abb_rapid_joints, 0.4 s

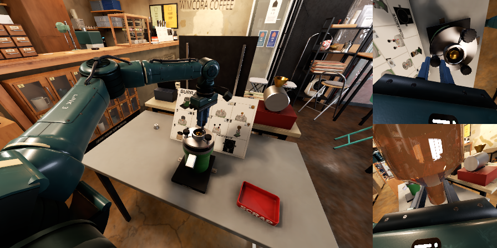R joints 89 69 -105 78 13 59 72, 553 -301 276, 41 91 1, 91 -41 0, 42. L joints 107 34 -104 78 104 -89 -66, 544 206 223, 0 1 -100, -95 30 1, 24. Torso joints 345. Base. Head 29 35. Camera 107 43 530, 72 39 -57, 48 -88 0
T_ROB_R: MoveAbsJ [88.8,69.2,-104.5,77.6,13.2,59.2,71.6], vmax, fine, tool0;
T_ROB_R: g_MoveTo 41.7;
T_ROB_L: MoveAbsJ [106.6,34.4,-103.7,77.7,103.9,-89.5,-65.7], vmax, fine, tool0;
T_ROB_L: g_MoveTo 24.0;
Set_torso [344.9];
Set_base [0.0,0.0,0.0];
Set_head [28.7,34.7];

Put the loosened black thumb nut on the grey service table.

T_ROB_R: MoveAbsJ [88.7,69.2,-104.5,77.5,13.3,59.4,71.6], vmax, fine, tool0;
T_ROB_R: g_MoveTo 31.8;
T_ROB_L: MoveAbsJ [109.6,33.2,-108.4,77.0,107.2,-87.2,-16.4], vmax, fine, tool0;
T_ROB_L: g_MoveTo 14.9;
Set_head [28.6,34.7];
